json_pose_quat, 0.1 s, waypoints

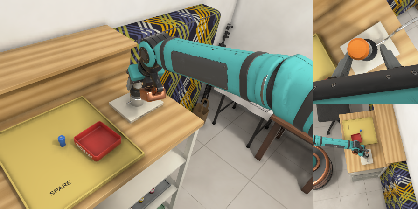R 683 -315 908, 40 -27 -87, -56 -83 0, 64. Camera 311 295 1438, 33 -68 -65, -86 -50 10
{"arm": {"position": [0.683, -0.315, 0.908], "rotation": [0.072, 0.925, -0.284, 0.240], "gripper": 0.064}}

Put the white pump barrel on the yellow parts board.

{"arm": {"position": [0.686, -0.317, 0.916], "rotation": [0.073, 0.924, -0.288, 0.240]}}
